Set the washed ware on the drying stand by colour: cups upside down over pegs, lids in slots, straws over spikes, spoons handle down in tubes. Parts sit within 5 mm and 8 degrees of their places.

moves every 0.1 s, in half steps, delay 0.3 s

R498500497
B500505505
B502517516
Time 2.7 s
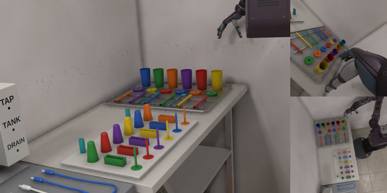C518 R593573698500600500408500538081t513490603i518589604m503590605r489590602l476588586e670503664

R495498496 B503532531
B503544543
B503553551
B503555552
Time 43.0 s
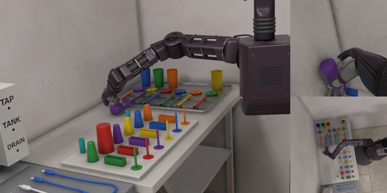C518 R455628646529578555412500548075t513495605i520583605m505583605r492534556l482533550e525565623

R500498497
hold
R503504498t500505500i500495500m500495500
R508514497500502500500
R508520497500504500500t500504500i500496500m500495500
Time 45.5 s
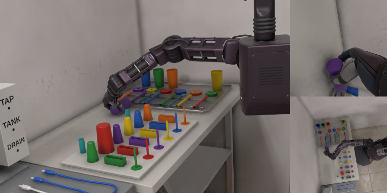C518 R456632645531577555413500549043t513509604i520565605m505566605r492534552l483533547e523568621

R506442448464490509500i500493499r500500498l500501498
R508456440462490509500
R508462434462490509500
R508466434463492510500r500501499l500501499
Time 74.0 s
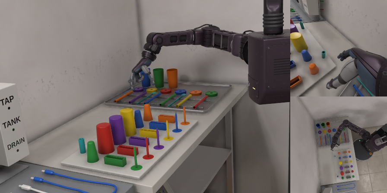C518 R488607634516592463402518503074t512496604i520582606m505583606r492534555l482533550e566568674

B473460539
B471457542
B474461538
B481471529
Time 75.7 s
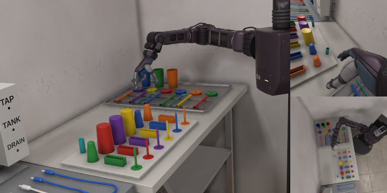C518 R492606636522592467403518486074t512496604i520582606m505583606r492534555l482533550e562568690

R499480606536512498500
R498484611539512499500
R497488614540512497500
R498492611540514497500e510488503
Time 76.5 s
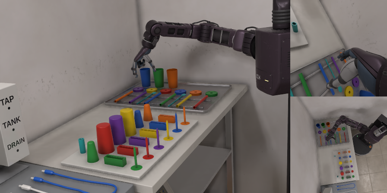C518 R491601676522597506403521510074t512496604i520582606m505583606r492534555l482533550e567564692

R496508615540512497500
R496510615542512499500
R496514612542512499500
R496518612540514497500
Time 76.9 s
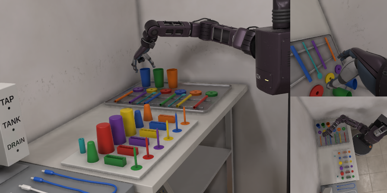C518 R490602696525593526404519522074t512496604i520582606m505583606r492534555l482533550e567564693

R496524612540514497500
R494526609542512499500e470506483
R496530605539510499500
R496528595536510498500
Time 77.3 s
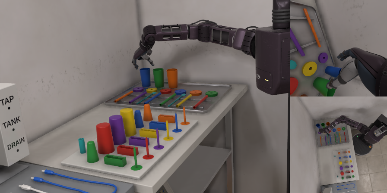C518 R489604723531581550408512537074t512496604i520582606m505583606r492534555l482533550e564566691

R498526574529508499500
R497518550522504499500
R498508524
R500502507506500501500
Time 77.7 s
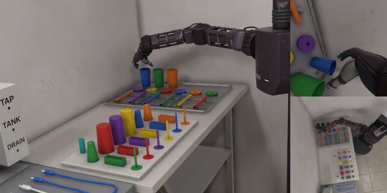C518 R489609742536568564411505545074t512496604i520582606m505583606r492534555l482533550e559567688

hold
hold
hold
R500512497t500505500i500496500m500496500
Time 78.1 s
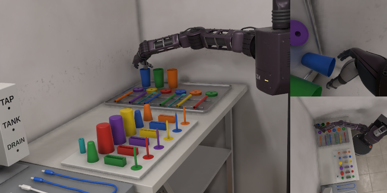C518 R488612749538561569412500548074t512496604i520582606m505583606r492534555l482533550e554570684

R500524497
R502530496t500505500i500496500m500496500
R502530496t500504500i500496500m500496500
R502524496500498503500t500505500i500496500m500495500
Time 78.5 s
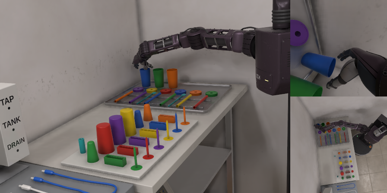C518 R488613749538561569412500547069t512499605i520580606m505581606r492534555l482533550e554571684

R500518497t500505500i500496500m500495500
R503510498t500504500i500496500m500495500
R500504497500500500500t500504500i500496500m500495500
Rt500504500i500496500m500495500
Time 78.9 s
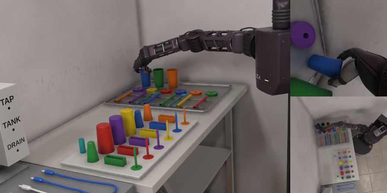C518 R488619749537562570412500547058t512504605i520575606m505575606r492534555l482533550e553573684

Rt500499500i500496500m500500499
R503500498t501500500i500501500m500499500
Rt501506500i500499500m500497500r500500499
Rt501512499i500497499m500494499r500500497l501500498
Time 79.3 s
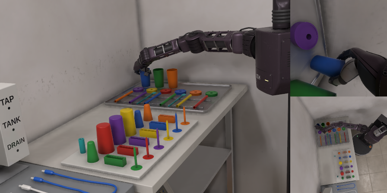C518 R488620749537562570412499547052t512507605i520571606m505571606r492534555l482533550e553574683

Rt501515499i499494500m500493499
hold
Rt500515499i499492500m500491499r500500498l501500498
Rr500500498
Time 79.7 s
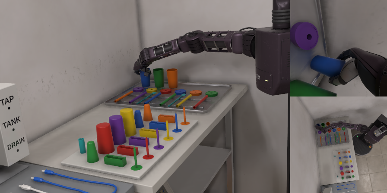C518 R488620749537562570412499547051t513507604i520571605m505571605r492534554l482533549e553574683

R503496498m500491498r500500498l500500498
hold
Ri500493499r500500498l500500498
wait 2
R501478492497500502500i499494500r499501498l500501499
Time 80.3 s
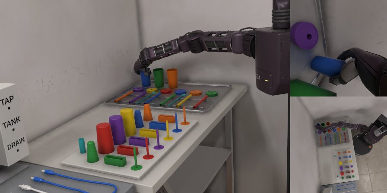C518 R488620749537562570412500547049t512508605i520569606m505570605r492534551l482533546e553574683

R499460486491500504500
R494452475482500509500
R490456463475500513500
R485460454470500517500r500501499l500501499
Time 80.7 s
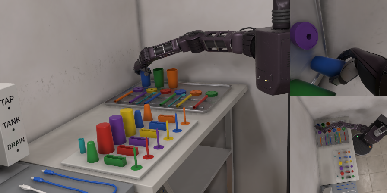C518 R488618748536563569412499547049t512508605i520569605m505570605r492534548l482534544e554572685

R486462451467500519500
R486468451468500517500
R488474454471500514500
R490484463478500511500e506484501
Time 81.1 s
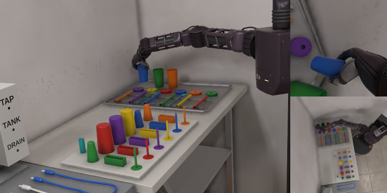C518 R485611742531575558412500547049t512508605i520569606m505570605r491535548l482534543e557568687

R494490475484500509500e504490502
R496494485492500506500
hold
hold
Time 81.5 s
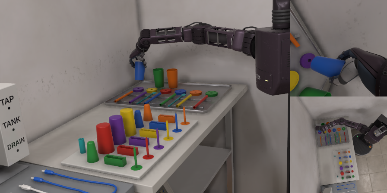C518 R482607733522588542412500547049t512508605i520569606m505570605r491535547l482535543e559565688

hold
B502504500
B506515500
B511530501
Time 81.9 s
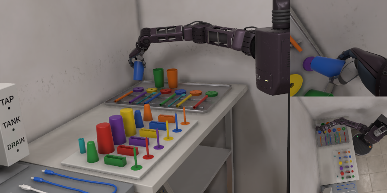C518 R482606731520590539412499547049t512508605i520569606m505570605r491535547l482535543e559565688

B515542501
B517548501
B517549501
B515542501
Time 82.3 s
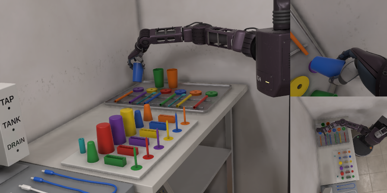C518 R480606719520590539412499547049t512508605i520569606m505570605r491535547l482535543e558565676

B510529501
B505513500
hold
hold
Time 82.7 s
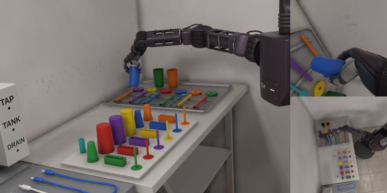C518 R476606698520590539412499547049t512508605i520569606m505570605r491535547l482535543e554565657

hold
R501494492500500500500
R501494492
hold
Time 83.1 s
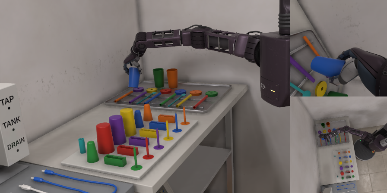C518 R477607700520590539412500547049t512508605i520569606m505570605r491535547l482535543e554565656

hold
R498500487494500505500
R493502473486500508500
R490506460477500512500
R486510451469500515500
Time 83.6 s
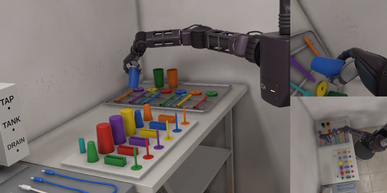C518 R476606699520590538412500547049t512508605i520569606m505570605r491535547l482535543e554565656

R485516446464500519500
R482520446463500520500
R484524445463500520500
R482526446463500520500
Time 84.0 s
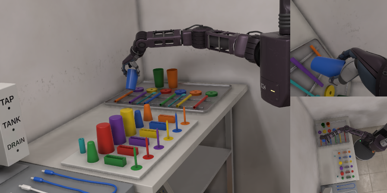C518 R474608692513596525412500547049t512508605i520569606m505570605r491535547l482535543e555565657

R482528446464500522500
R483530448464500519500
R485532446464500519500
R485534449463500520500
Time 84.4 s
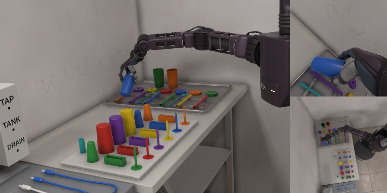C518 R470613680500600500412500547049t512508605i520569606m505570605r491535547l482535543e557568658

R486538451463500520500
R487540452464500519500
R487542455466500518500
R489540461470500517500
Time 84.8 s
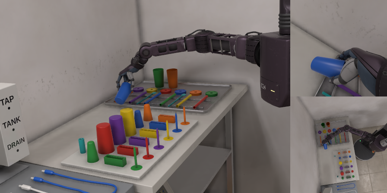C518 R465620668485595472412500547049t512508605i520569606m505570605r491535547l482535543e559572659

R494538475480502513500
R499534486488502507500
R500520493
R501506494
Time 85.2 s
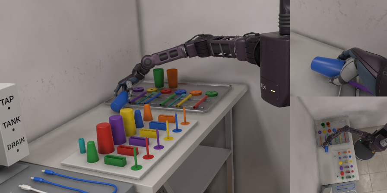C518 R462629659474584453412500547049t512508605i520569606m505570605r491535547l482535543e559577659

hold
hold
hold
R502498499500498500500t500508500i500497500m500496500
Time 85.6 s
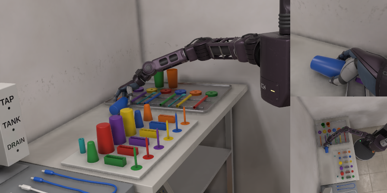C518 R462632658473582450412500548049t512508605i520569606m505570605r491535547l482535543e558578659

Rt500501500i500499500m500499500
R500498497501498502500t500498500i500502500m500502500
R502498496503498500500t500496500i500504500m500504500
R501490494506500495500t500491500i500511500m500511500r500500501l500500501
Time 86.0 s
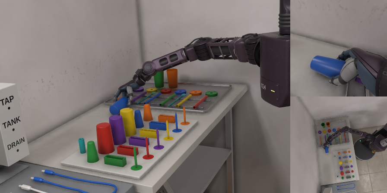C518 R462632658473582449412500547051t512507605i520570606m505570605r491535547l482535543e558578658

R501480494512502493500m500509500r500498503l501498502
R498474491522502489500t501496500r500499505l500499503e492470499
R498476491528502484500r500499503l501498504
R495480486531500482500r500500502l500499505
